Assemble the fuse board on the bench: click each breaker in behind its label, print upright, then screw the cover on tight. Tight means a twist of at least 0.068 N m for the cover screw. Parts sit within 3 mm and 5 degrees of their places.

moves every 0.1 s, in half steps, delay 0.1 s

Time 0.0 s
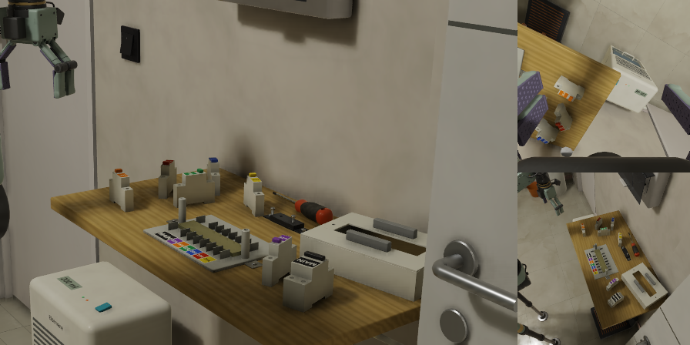C517 R404582621503600501410502543120e342564569

hold
B502499505
B509496518
B517493535
B524491550
B529489560
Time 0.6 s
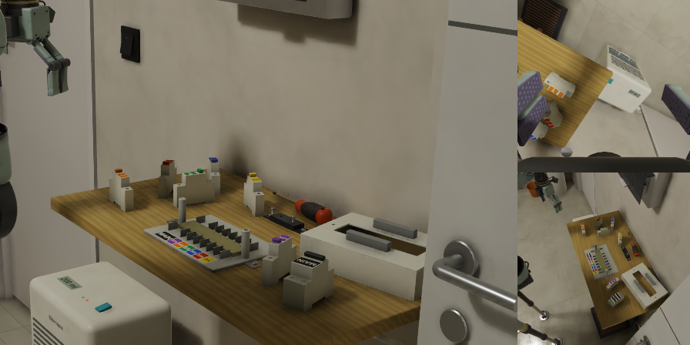C517 R399582625503600501407502536120e341564569

B531488563
B530489560
B525490552
B518493539
B510496521
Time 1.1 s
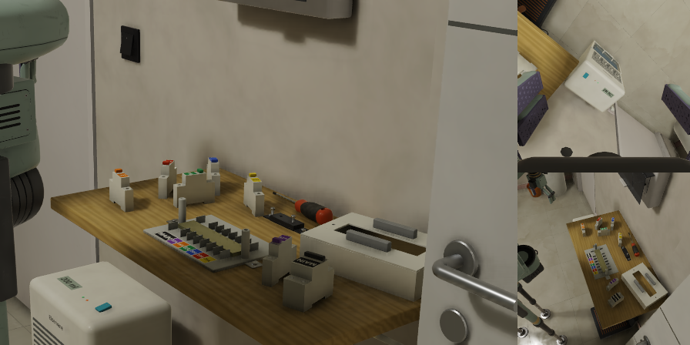C517 R381582636503600502401502515120e336564569

hold
hold
hold
hold
hold
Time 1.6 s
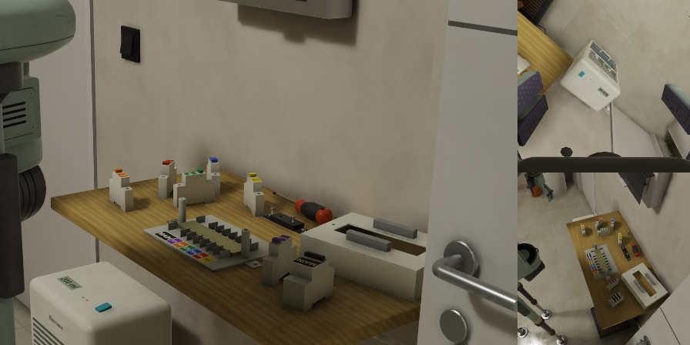C517 R379582637502600502401502513120e335564569

R519500491
R537498478501502499500
R562496466506506494500e499496493
R580494457510508493500e497496489
R590494452514512489500e495502491
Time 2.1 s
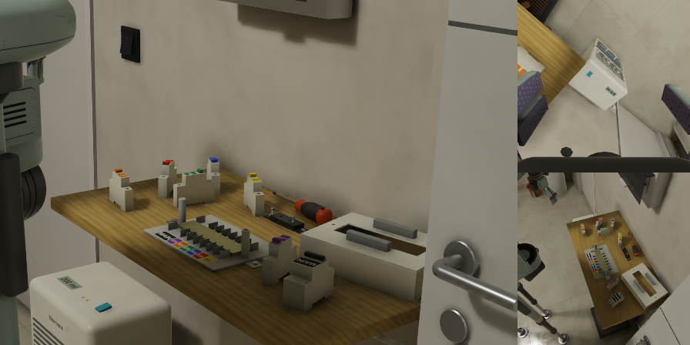C517 R389581632505600505401504516120e335564568

R594494451519514485500e493508493
R596494450520516483500e493510496
R597494448522516485500e496510501
R599494450523516484500e501504504
R597494451523518486500e503500509
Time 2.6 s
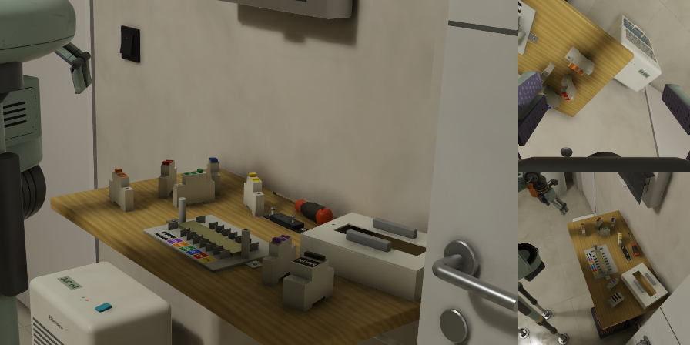C517 R414580618517596522405510530120e334565567

R597492448523518486500e508494514
R600492448524516485500e514488517
R599494450526516486500e519480517
R599494450524516488500
R596492450526516489500e540484556
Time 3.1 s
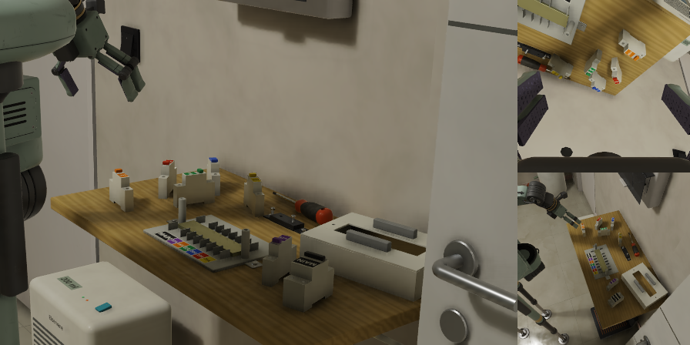C517 R440578605532586539412511546120e338561570

R600492448526516489500e560492589
R600494448526514489500e581490602
R599494450527514491500e600480598
R596492450527514491500e616472586
R594492448526512492500e629466574
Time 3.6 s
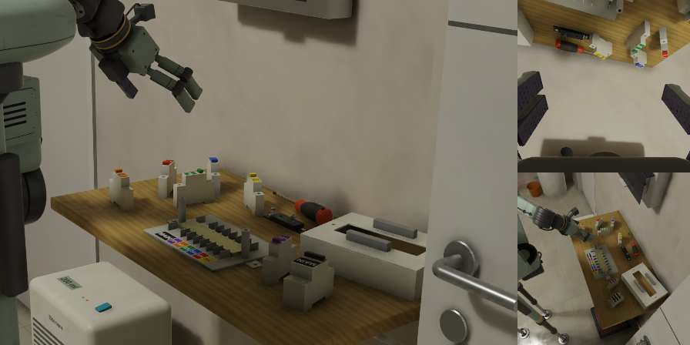C517 R467576591544571554420505559120e356556591

R589492451520508495500e637464560
R583494457514506495500e638472548
R560496467507504496500e610488534
R537498478e577500523
R517498489e538504511
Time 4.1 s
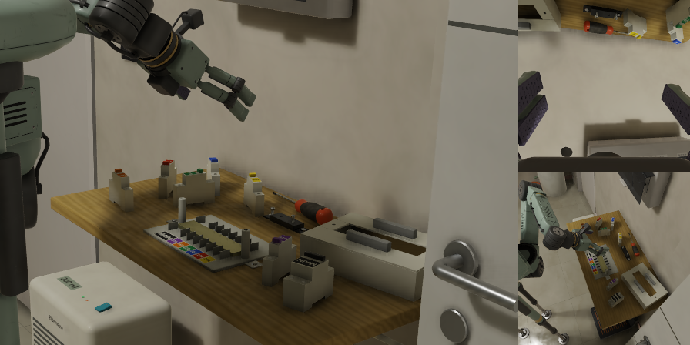C517 R487575580550562561423500564120e390548606

Re513502505
hold
hold
R512512489501504504460
R525524474501508513460e551494504
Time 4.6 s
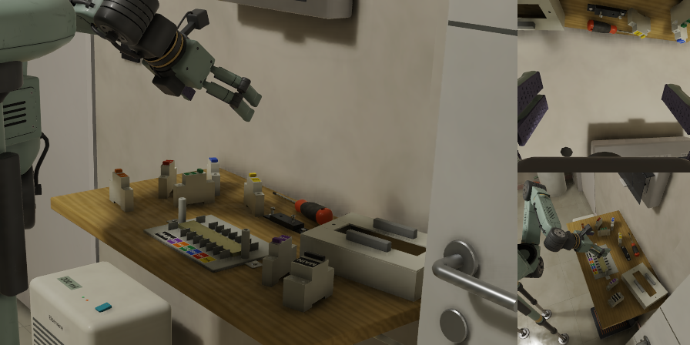C517 R489575579551562560423500564120e395548607

R538536458501520530460e587500510
R545544449499536548460e611512515
R549550442497548558460e620522513
R549552442497554558460e610522502
R549550442493558556468
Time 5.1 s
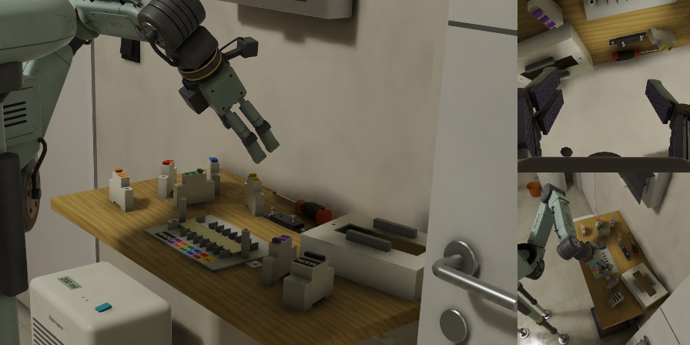C517 R500586567540579547450476583087e418549609

R548550440490560554500
R549550442486564549500
R549550442485566545500
R548548443481568541500e587554489
R547550442478566535500e580554485
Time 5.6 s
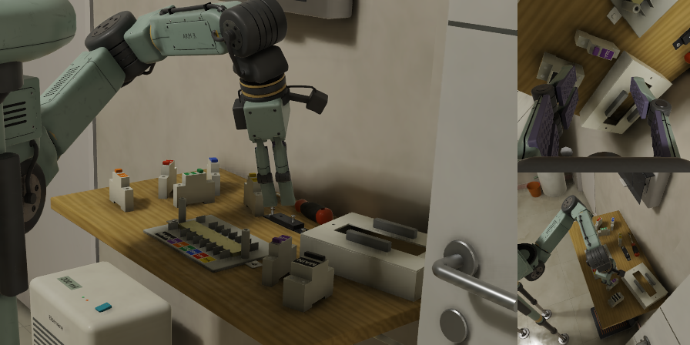C517 R513599551517596520517477596060e445559608

R545554446477560531500e570550483
R539556454480550522500e557548484
R528548468486532511500e536538491
R513534485e517526498
R504516496e504512502
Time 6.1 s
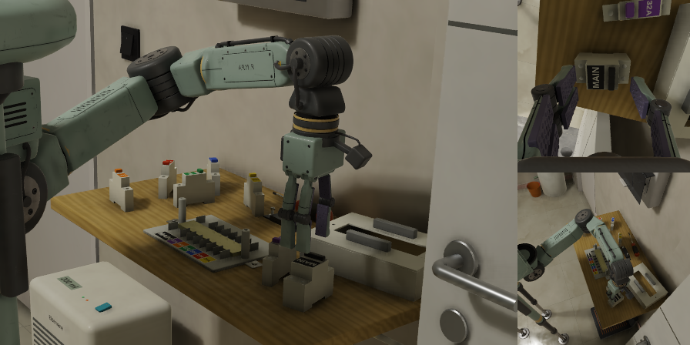C517 R523613539499600500559500581060e462571604

hold
R500500500500500500500
hold
R500504500
R500522500
R501538499
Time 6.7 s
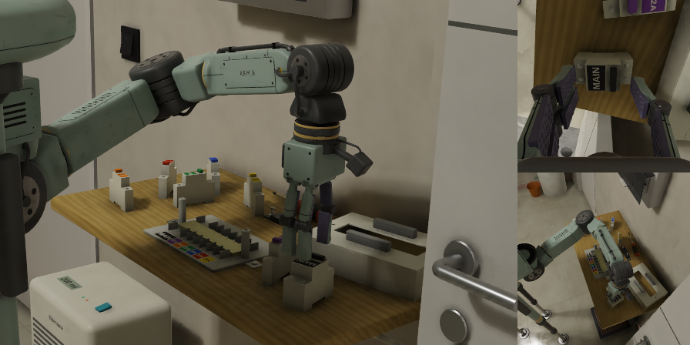C517 R523615539500600500559500581060e463573604

R501542499
R500536500e498510504
R500520500e497502503
Re499500501
hold
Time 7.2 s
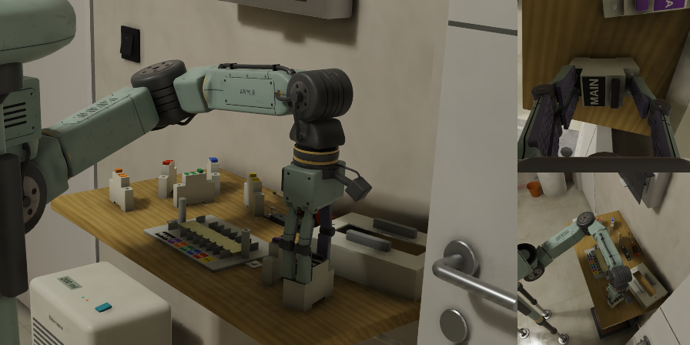C517 R523623539500600500559500581060e463577605

R500500500500500500472
hold
hold
hold
hold
hold
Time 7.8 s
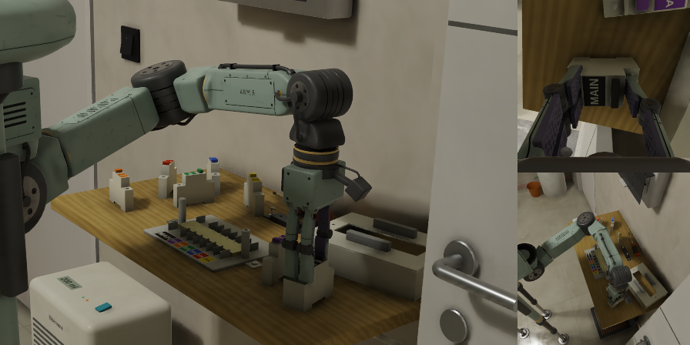C517 R523623539500600500559500581043e463577605

hold
hold
hold
hold
R500482500
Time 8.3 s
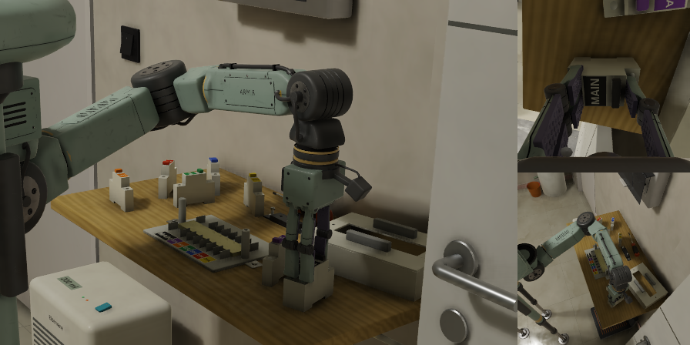C517 R523623539500600500559500581043e463577605

R500460500
R500430500
R497412503500496500500e493454487
R483416522500474500500e470450501
R468434545500448500500e447456517
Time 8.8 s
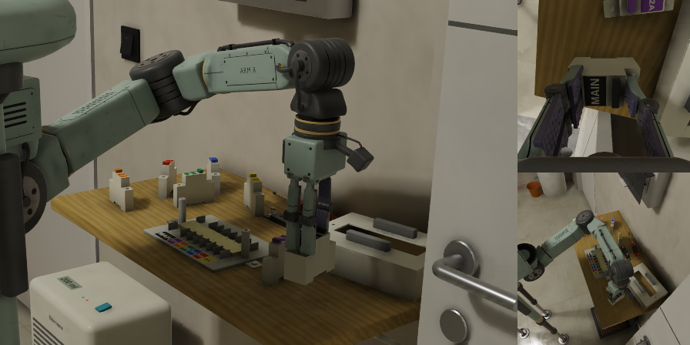C517 R523610539500600500558500582043e463571603

R461464557500430500500e434468527
R459486559500422500500e429474530
R458498557500418500500e426476527
R459498556500416500500e425474522
R459500556501418501500e425474517
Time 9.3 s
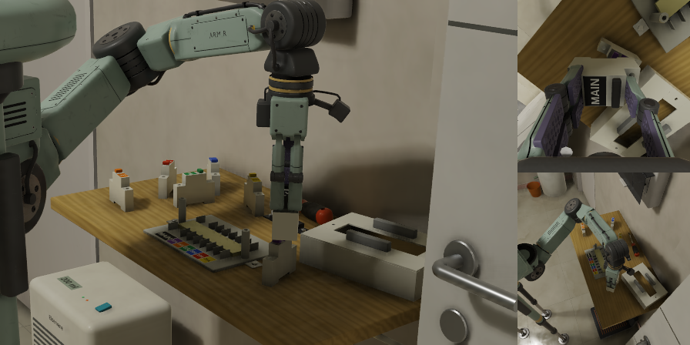C517 R513601553501600500499500600043e445562609

R458500557501418501500e432492518
R459500559500416500500e437508521
R459498559499416501500e432500515
R459498556499418501500
R459498553500418500500e438504510
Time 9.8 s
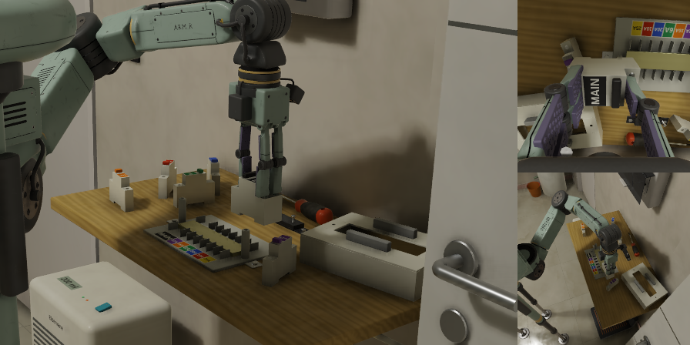C517 R502601569500600500429501570043e426560614

R459498556500418500500e438508510
R459500559501418501500e434494500
R459500559501418501500e435492496
R461498554500420500500e443508502
R461498557499418501500e439502497
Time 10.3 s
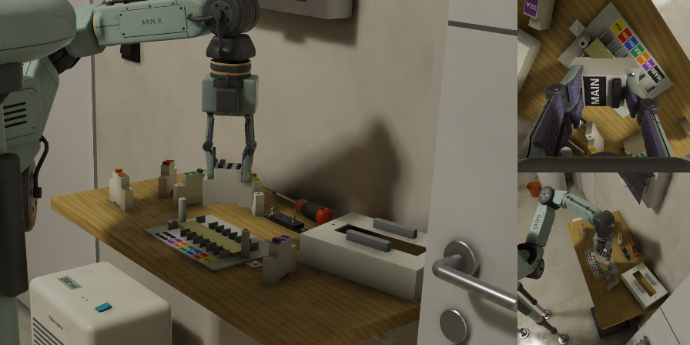C517 R491601584501600500400501501043e408560616

R456500561499418501500e432490487
R447506572500432500500e425494483
R445518575500452500500e428510489
R462548553501476501500e450526500
R484574524501492501500e476534509
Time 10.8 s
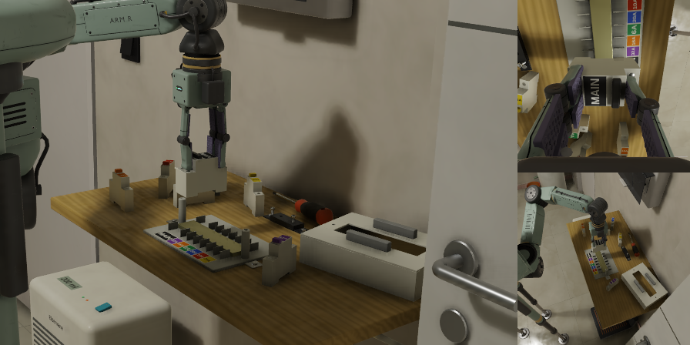C517 R478603601501600499419500441043e390561613

R497570506e493528510
R500544500e494516506
R500518497
hold
hold
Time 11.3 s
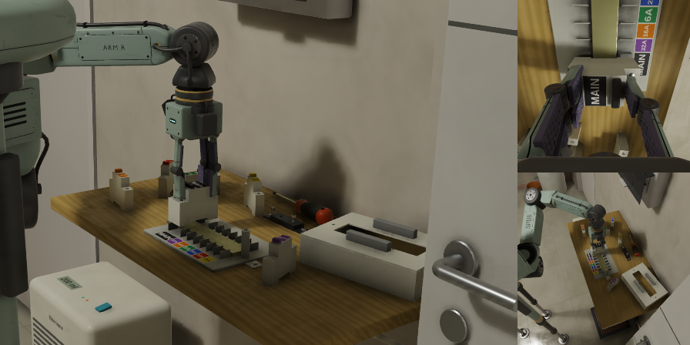C517 R476617604500600500421500438043e387567615

hold
R501502499
R500506497501500501500
R500510497
R501514499
R500514500
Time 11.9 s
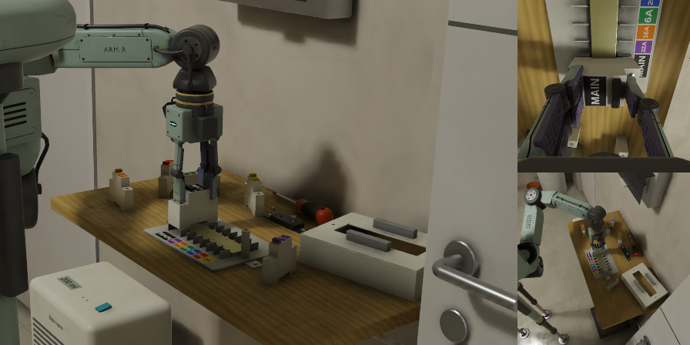C517 R476618604500600500421500438043e387567615

R500512500
hold
hold
R500510500
R500518500
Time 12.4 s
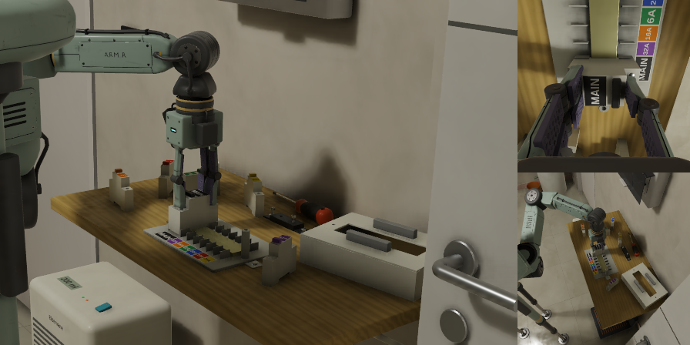C517 R476621604500600501421500438043e387568616

R500526500
R500530500
R500532500
R500530500
R500522500
R501512499e499498499
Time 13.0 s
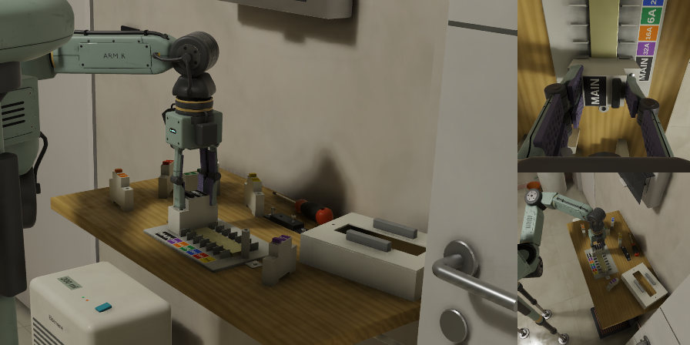C517 R476621604500600500421500438043e387569616

R501504499e499494499
R501498499e501494499
R501496499
hold
hold
R501498499500500500510
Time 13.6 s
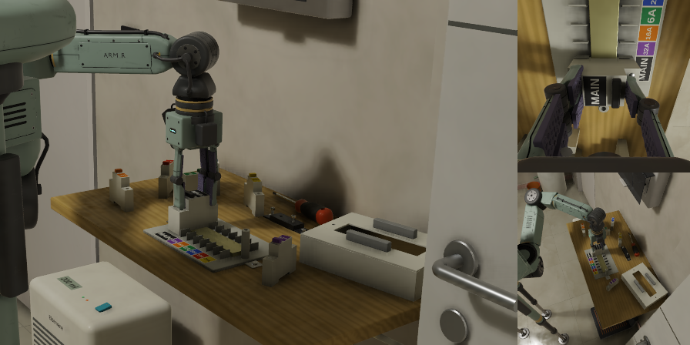C517 R476621604500600500421500438043e387568615

R501498499500500500508
hold
hold
hold
hold
hold
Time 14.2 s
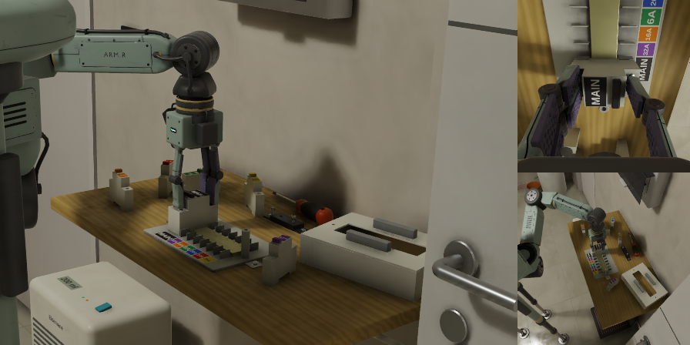C517 R476621603500600500421500438051e387568616

R499482501500500500508
R501462499
R515450483500498500500
R530450465500494500500
R549466445500488500500e563484508
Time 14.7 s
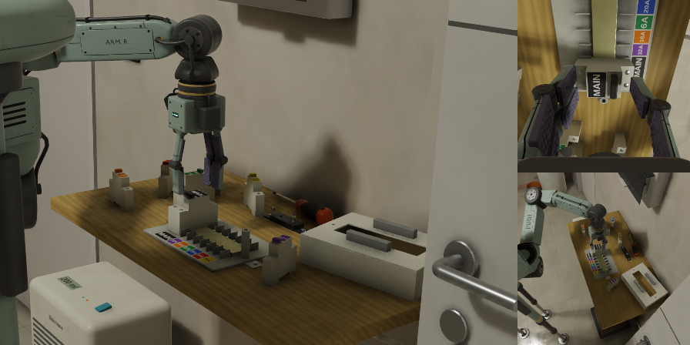C517 R478613601500600500422500437059e388565615

R561486428500482500500e582488510
R565500421500480500500e592496509
R567502419500478500500e597500506
R568500421499478499500e600508504
R568500421499478499500e602508497
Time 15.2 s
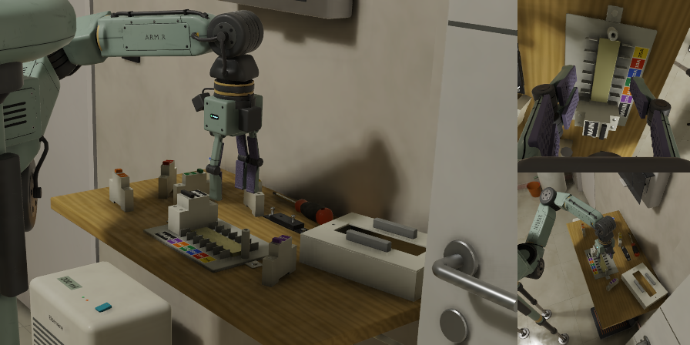C517 R495609582500600501434500425059e410562617

R565500421499480499500e598500487
R564502422499480499500e601510484
R562510426500482500500e592510481
R552518439500488500500
R533522460499494499500
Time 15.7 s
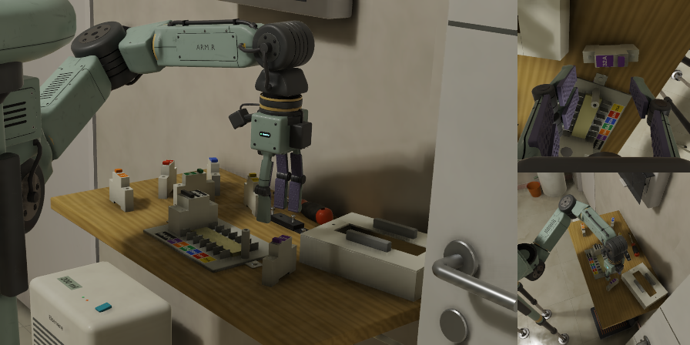C517 R512611561499600501449500414059e438564613

R516522479
R506516494499498499500
hold
hold
hold
R500520500
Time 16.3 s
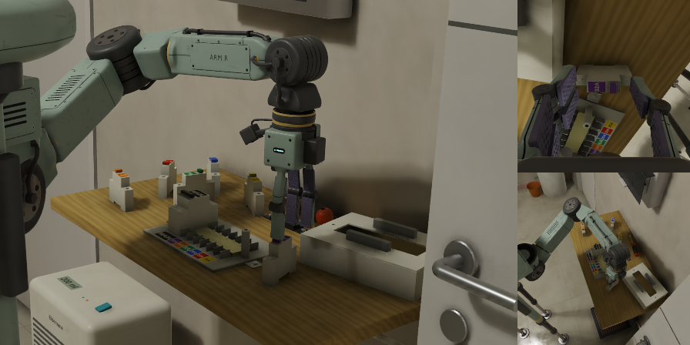C517 R516615557500600500451500413059e444565611

R500538500
R500542500
R500534500e501512504
R500518500e499502501
hold
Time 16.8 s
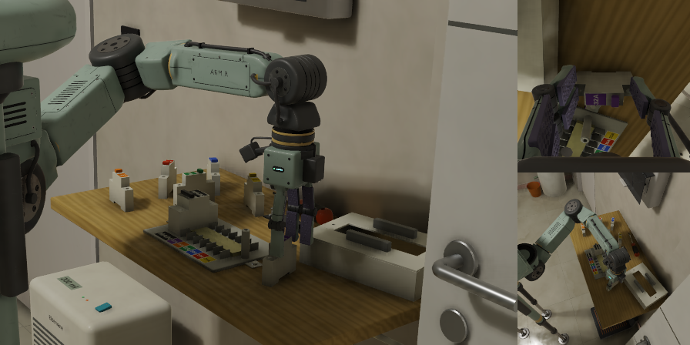C517 R516622557500600500451500413059e445568612

hold
R500500500500502500473
hold
R500500500500500500500
hold
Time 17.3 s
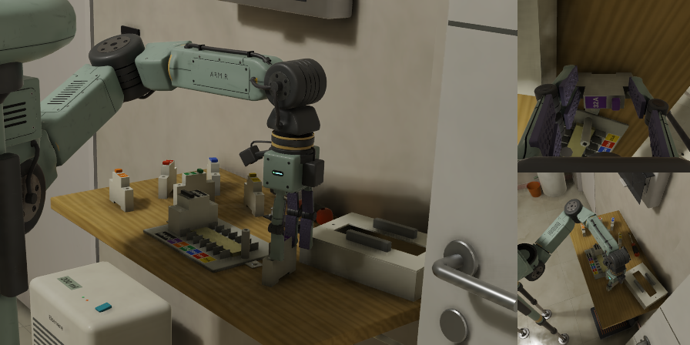C517 R516623557500600500450500413053e445568612

hold
hold
hold
hold
hold
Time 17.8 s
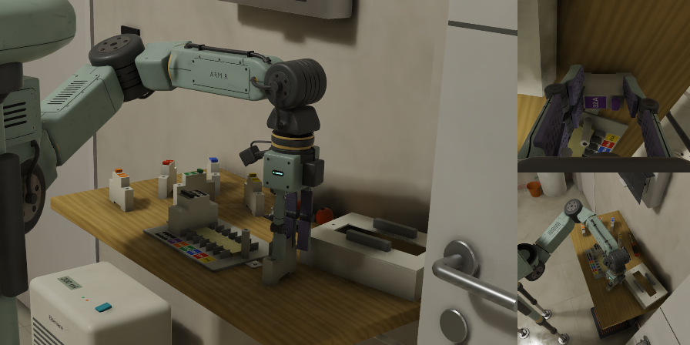C517 R516623557500600500450500413043e445568612

hold
R500484500
R500464500
R500440500
R497422503e493466487
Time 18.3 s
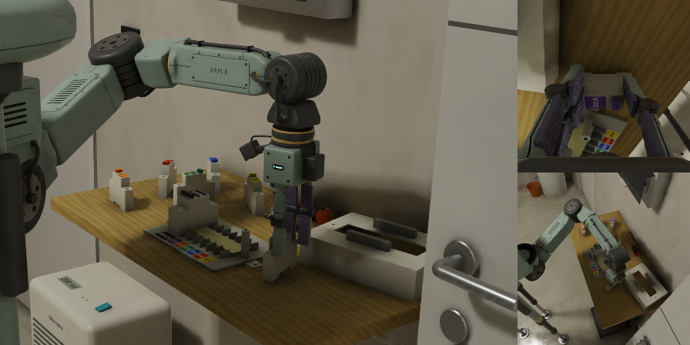C517 R516620557500600500450500413043e444567612

R487416515500506500500e479466492
R471428533500514500500e463480505
R454456556500520500500e443502521
R439482572500524500500e427522534
R432496579501526501500e419534536
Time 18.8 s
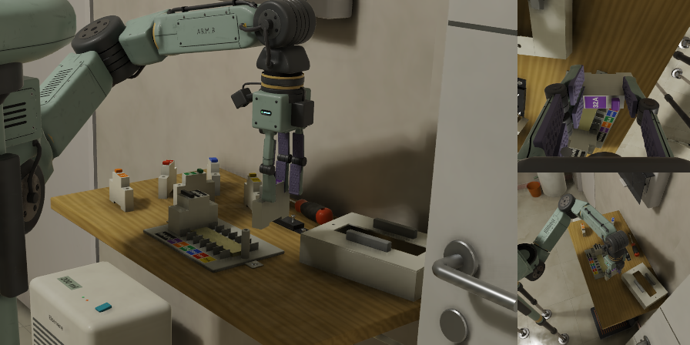C517 R510601564501600500443500418043e436562613

R430500581501528501500e419538531
R432502579500528503500e410520519
R432504579500526503500e402508511
R433512575501518501500e401500501
R442528567500512500500e408504497
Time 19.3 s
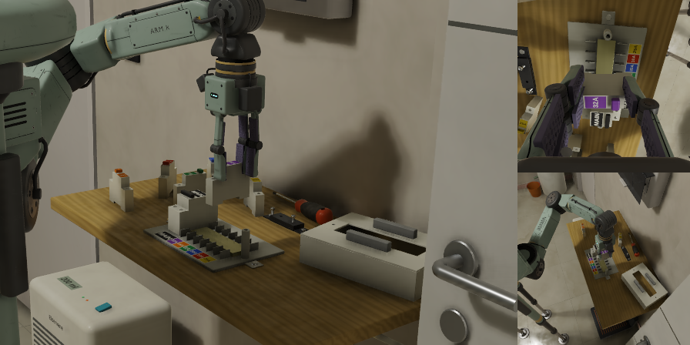C517 R492601585500600499424500434043e413568619

R464552543e441518502
R483570522e469532508
R496562507e490528507
R497540503
R499518501
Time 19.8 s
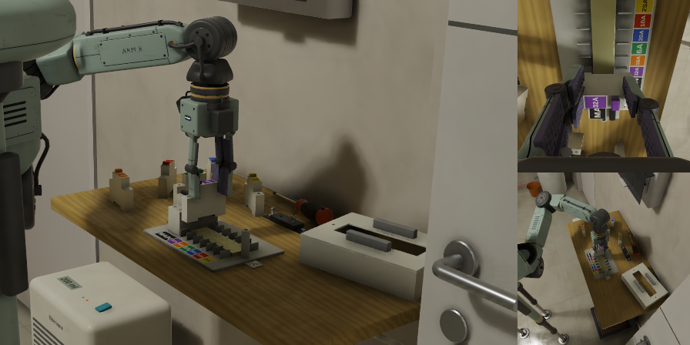C517 R483615595500600499421500439043e398574620

hold
hold
hold
R500502500501500501500
R499506501
R499510501501500501500
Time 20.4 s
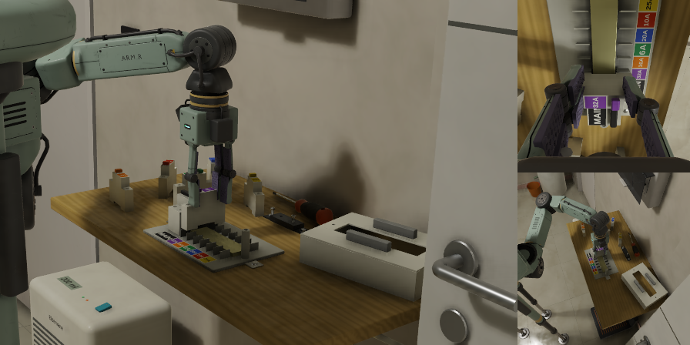C517 R483617595500600500421500438043e398575620

R500514500
R500514500
R500512500
hold
hold
